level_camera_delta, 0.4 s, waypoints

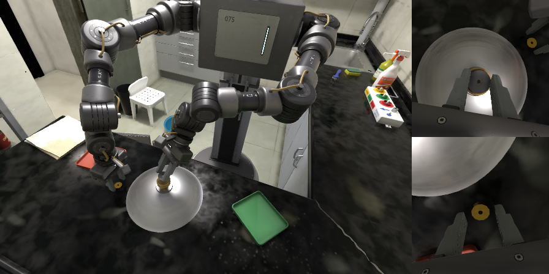R -276 625 424, 0 100 0, -36 0 -93, 41. L -105 533 401, -41 86 -31, -60 0 80, 29. Camera 1418, 4 68 74, 100 -6 0

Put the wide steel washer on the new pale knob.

R500510500500502500500 L500510500500499500493
